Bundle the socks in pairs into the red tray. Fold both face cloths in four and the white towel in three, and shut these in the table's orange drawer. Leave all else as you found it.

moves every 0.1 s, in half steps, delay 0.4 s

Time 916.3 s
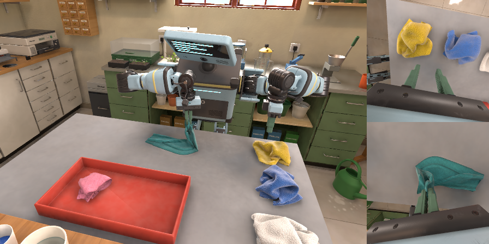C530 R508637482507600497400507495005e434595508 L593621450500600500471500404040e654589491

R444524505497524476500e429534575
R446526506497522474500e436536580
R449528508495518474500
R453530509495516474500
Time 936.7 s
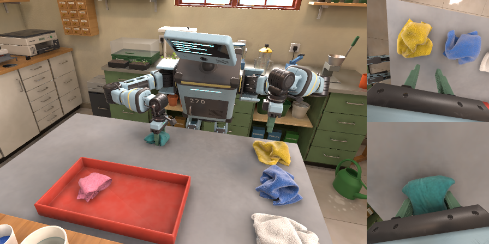C530 R473669488500600501465501406060e409619530 L593621451500600500471500404040e654589491

R499504496498500500492
hold
R499504496498500500491
hold
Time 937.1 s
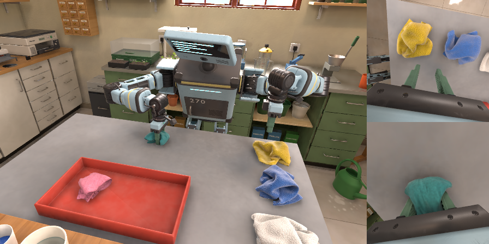C530 R473669488500600501465501406045e409619530 L593621451500600500471500404040e654589491

R497504496498500500490
R497504496498500500490
R498504498498500500492
hold
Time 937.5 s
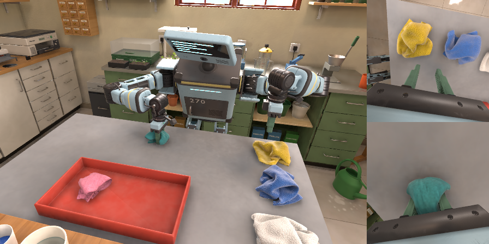C530 R473669488500600501465501406038e409619530 L593621451500600500471500404040e654589491

hold
hold
R499504496500500502490
R499504496500500502490
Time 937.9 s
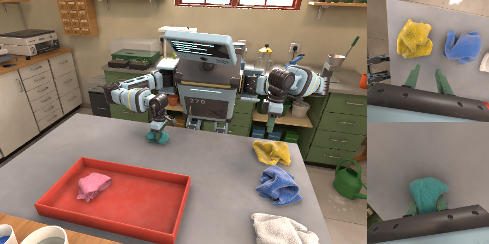C530 R473669488500600500465500406025e409619530 L593621451500600500471500404040e654589491

R500504498498500500490
hold
R500504498500500500491
R500504498500500500491
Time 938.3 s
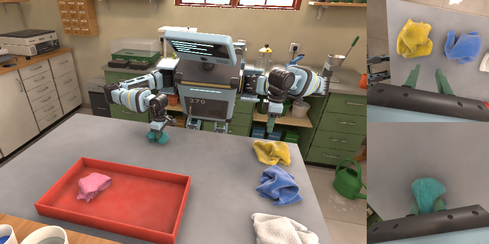C530 R473669488500600501465501406021e409619530 L593621451500600500471500404040e654589491

R500504498500500500491
hold
hold
hold
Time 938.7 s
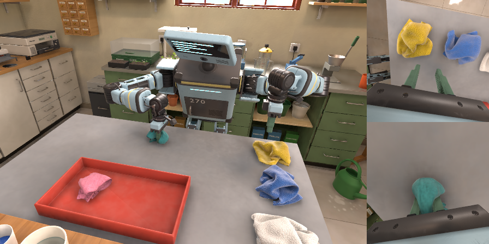C530 R473669488500600500465500406018e409619530 L593621451500600500471500404040e654589491

hold
R499476496498494500500
R498448492498488500500
R500430490500482500500
R500428490500480500500
R499438486500478500500
R499452482500476500500
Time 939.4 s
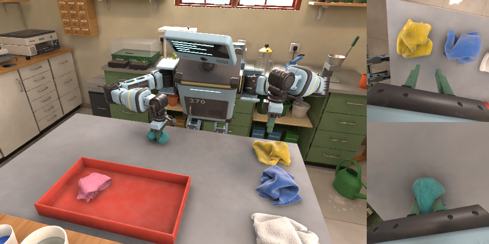C530 R473665488500600500468500405018e409617530 L593621450500600500471500404040e654589491

R499462476500474502500e511474486
R501466471500474502500
R499468464498472500500
R500470457498468500500e513476485
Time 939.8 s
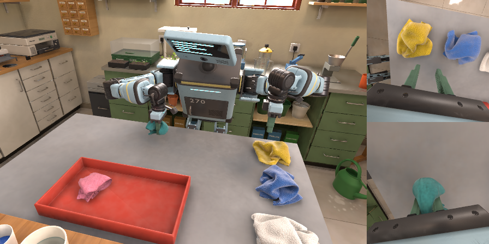C530 R473653485500600500480500402017e410612528 L593621450500600500471500404040e654589491

R499472451498466500500e519466482
R500474447496466501500e522472479
R499478443496466501500
R497482443496466503500
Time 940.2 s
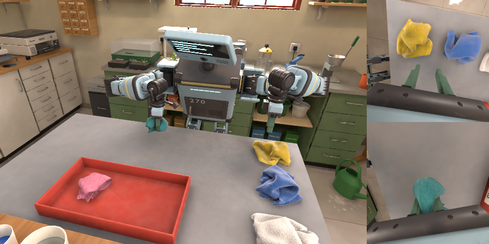C530 R473645479500600499499499400017e413608524 L593621450500600500471500404040e654589491

R497484442494466503500
R498486439494466501500
R498490439494466501500
R496494440494468503500
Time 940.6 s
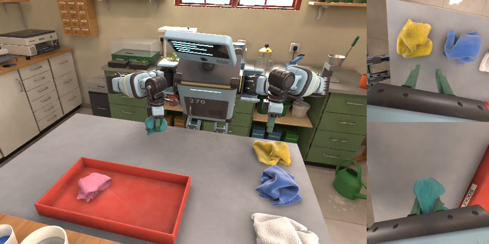C530 R473639468500600498524498403017e418602520 L593621450500600500471500404040e654589491

R496498438493468503500
R495500434493468503500e529494480
R493502430491468504500e531490480
R492504428487466505500
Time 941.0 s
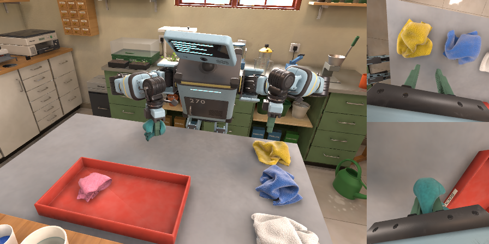C530 R472637455500600494547495412016e424602514 L593621450500600500471500404040e654589491

R494504426485466507500
R491508424485468507500
R491506424483472507500
R492508426483474507500
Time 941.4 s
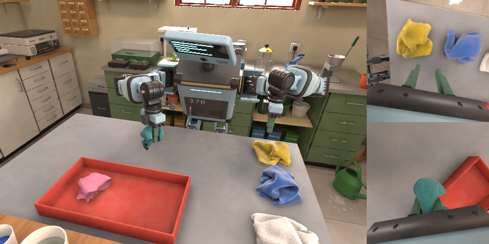C530 R471637441499599489566493425016e431600510 L593621450500600500471500404040e654589491

R493510430483476507500
R493512432483480507500
R493518432481482508500
R495526434479484506500
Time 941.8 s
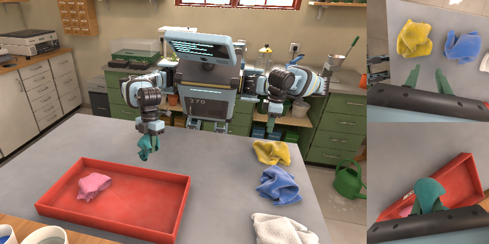C530 R469638425498598479581489443016e438601505 L593621450500600500471500404040e654589491

R496534436479486506500
R495540442481488506500
R498542456487492505500
R498542470491496504500
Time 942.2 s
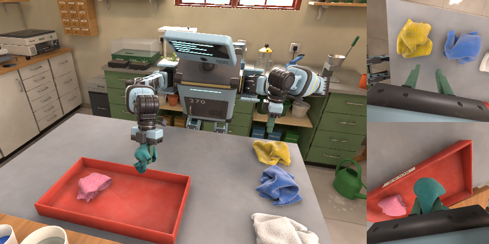C530 R467641410497594467590488458016e446603501 L593621450500600500471500404040e654589491

R499542484
R500544492
R499544494
R501542494
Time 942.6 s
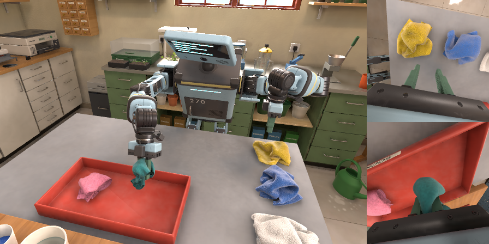C530 R466649398496589455593487467016e453608498 L593621450500600500471500404040e654589491

R499538496500498500500
R500532498
R500518498
hold
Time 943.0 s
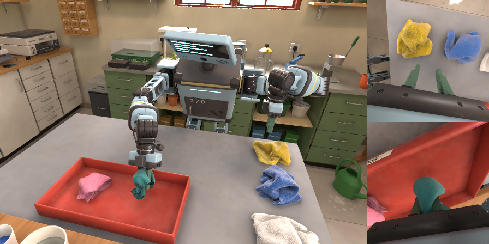C530 R466659396496588453594487467016e456614497 L593621450500600500471500404040e654589491

R502500500
hold
hold
hold
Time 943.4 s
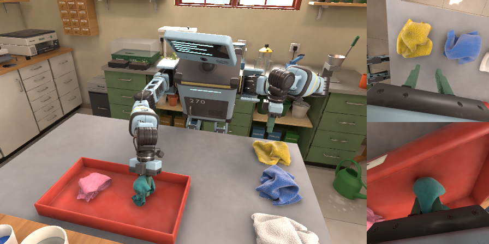C530 R466664395496588453594487468016e456616497 L593621450500600500471500404040e654589491

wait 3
R500500500500500500505
hold
R500500500500498500510
R500500500500500500509
hold
R500500500500500500497
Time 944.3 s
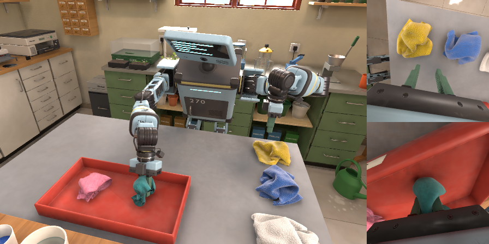C530 R466665395496588453594487468016e456616497 L593621450500600500471500404040e654589491

R500500500500500500514
hold
hold
hold
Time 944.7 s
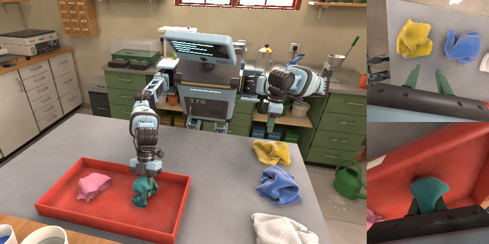C530 R466665395496588453594487468024e457616497 L593621450500600500471500404040e654589491

R500500500500500500515
hold
R500500500500500500516
hold
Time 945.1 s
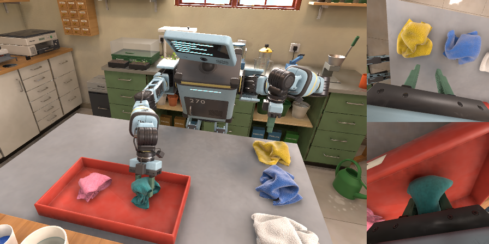C530 R466665395496588453594487468040e456616497 L593621450500600500471500404040e654589491

R500500500500500500519
hold
R500498500500500500516
R500496502
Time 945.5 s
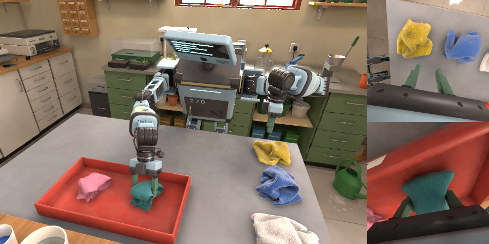C530 R466665395496588453594487468070e457616497 L593621450500600500471500404040e654589491

R500496502
R498490502
R499484504
R500466510502502498500
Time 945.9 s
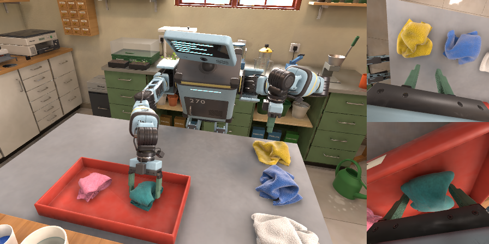C530 R466664395496588453594487468100e457616497 L593621450500600500471500404040e654589491

R501446518505506495500
R503432526507510495500e483458505
R504430530509510494500
R504438532509512494500
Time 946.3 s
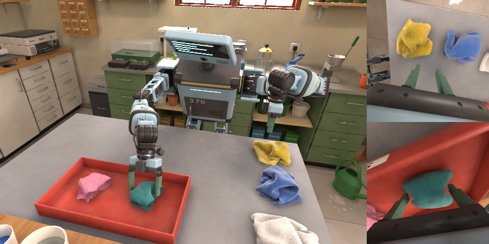C530 R466660396496589454594487467100e454615498 L593621450500600500471500404040e654589491

R506452531509514492497
R508460533511516492500
R509464537513518491496
R510466541513522491500
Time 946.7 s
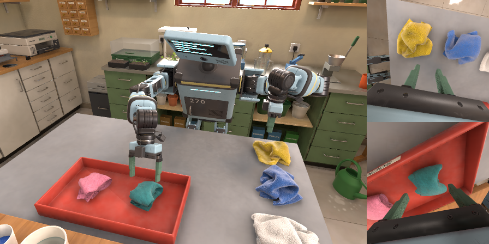C530 R466647401497591458591485460100e451608499 L593621450500600500471500404040e654589491

R510468543513526491494
R513468544514528489500
R513470548516530489494
R513476548515532491500e489482506
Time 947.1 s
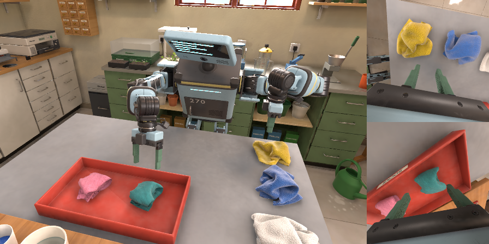C530 R468639409497594466584483448093e449603500 L593621450500600500471500404040e654589491

R514476550515532491494e487484509
R514478550515534493500e488488511
R514482550513534493495e485492509
R516484550511532494500e483494509
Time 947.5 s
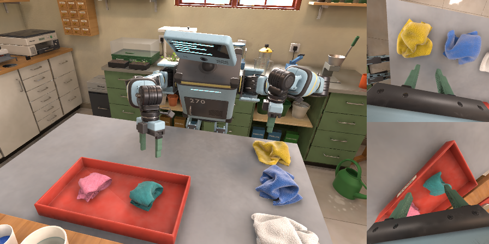C530 R471632419498597476569484429081e447600501 L593621450500600500471500404040e654589491

R514488550511532494494e481500510
R514488552509532496500e480492512
R516488552509532496493e479484516
R518492553507534497500e477476519
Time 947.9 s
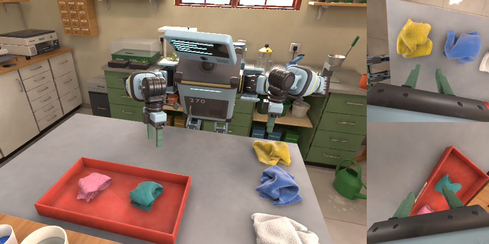C530 R474628429498599485548488413070e443597503 L593621450500600500471500404040e654589491

R521492555507534497494e476472523
R519494557506534497500e476478521
R521494557506534497494e479476520
R521494555506534497500e483472519
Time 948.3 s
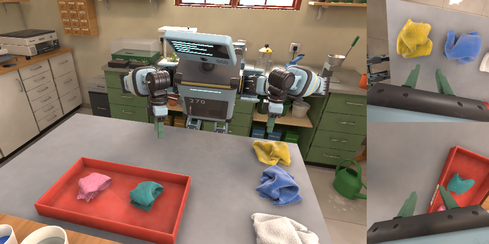C530 R478625440499600492526493404057e439595506 L593621450500600500471500404040e654589491

R518494553506532499496e487478517
R517496548506530499500
R514496542506526499500
R509496527504518499500
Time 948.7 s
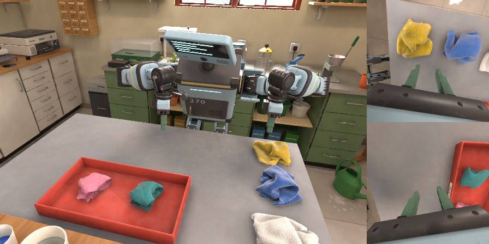C530 R482624453499600496501496400045e434590510 L593621450500600500471500404040e654589491

R504498511
hold
hold
L499506496498510500500
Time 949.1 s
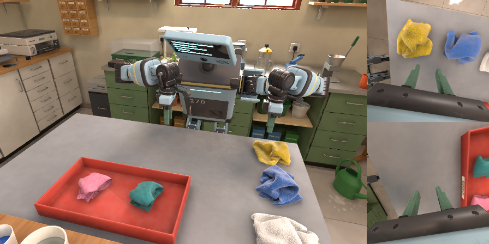C530 R486623462500600500480499402041e431586513 L593621450500600500471500404040e654589491

L498514490494520499503
L497518486494524499500
L497518486493526497500
L497518486491528498500
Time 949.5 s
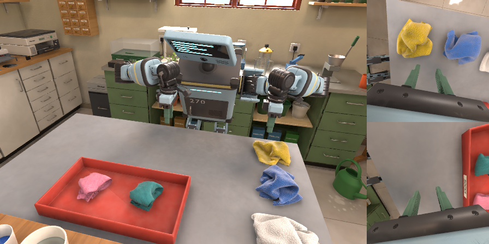C530 R486622463500600500478500402041e431586513 L593622450500600500468500405040e654590491

L495520487491530498500
L497522484491532498500
L497522484491532496500
L497522484491532496500
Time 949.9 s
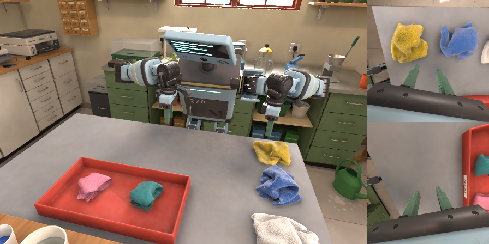C530 R486623463500600500478500402041e431586513 L592626447501600494451495413043e654592490

L497522486491532496500e502502502
L497524486491530496500
L497524486491530494500
L498528488491530494500
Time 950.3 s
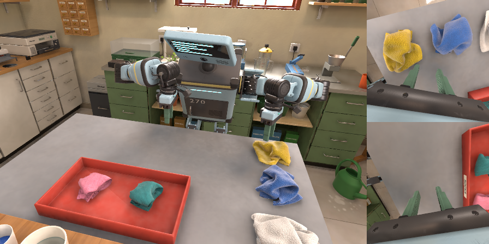C530 R486623463500600500478500402041e431586513 L591630444502599487432492428043e654594490

L498528488491528494500
L500532490488528492500
L500534490488530490500
L500538492486530490500
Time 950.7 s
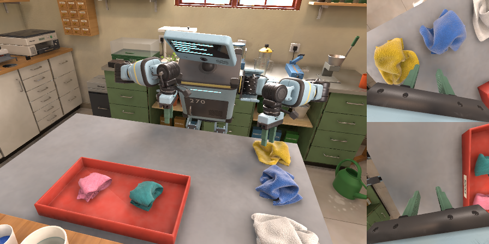C530 R486623463500600500478500402041e431586513 L591636441502598480417491446043e655596490

L500540490486528490500
L500540492486526489500
L500536492486526489500
L500534492488522490500
